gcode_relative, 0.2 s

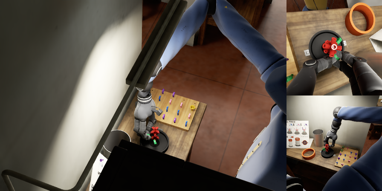R 603 46 53, -21 25 -95, 17 96 21, 0, tips 0 -3 174, 15 8 177, -15 5 176. Camera 110 1013 1655, 30 -56 -78, -87 -49 2

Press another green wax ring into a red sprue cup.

G91 G1 X-1.5 Y-0.7 Z-0.8
